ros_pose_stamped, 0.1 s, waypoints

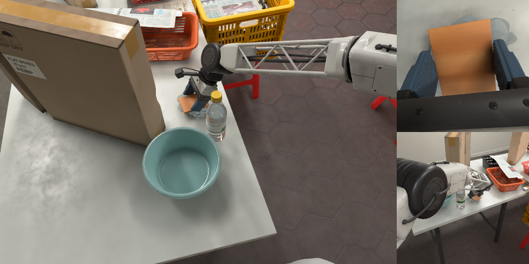R 1199 -173 789, 35 42 -84, 77 -64 0, 69. Camera 831 368 1597, 30 -45 -84, -87 -49 -4
pose: {position: {x: 1.1986, y: -0.1725, z: 0.7885}, orientation: {x: -0.868, y: -0.406, z: -0.258, w: 0.120}}
gripper: {position: 0.0687}

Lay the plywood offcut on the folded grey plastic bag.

pose: {position: {x: 1.1990, y: -0.1730, z: 0.7875}, orientation: {x: -0.869, y: -0.404, z: -0.259, w: 0.120}}
gripper: {position: 0.0937}
